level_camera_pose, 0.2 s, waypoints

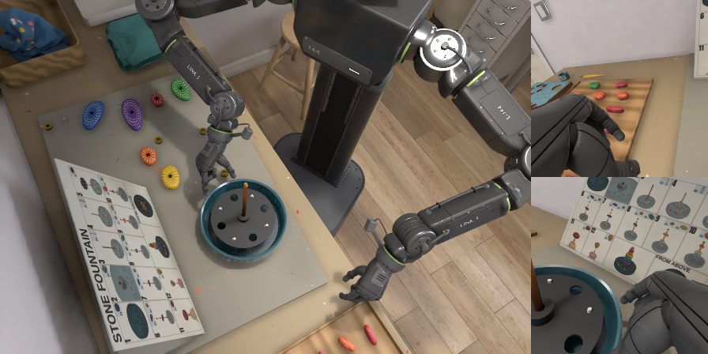R -50 961 497, 30 88 -37, -79 1 -61, 51, tips 13 -4 105, 12 83 106, 6 36 62, -8 34 56, -18 33 49. L 249 945 235, -43 90 7, 32 8 94, 15, tips 13 -20 104, 13 -59 105, 6 -37 62, -8 -33 55, -18 -33 50. Base. Camera 1068, 6 88 48, 100 -7 0
R487740374530588463421501439051t500500500i500500500m500500500r500500500l500500500 L562736309457590507532508594015t500500500i500500500m500500500r500500500l500500500 B500500500

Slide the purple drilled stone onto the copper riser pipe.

R473741390526588460415501447051i500499500 L562736309458590507532508594015r500500499l500500499
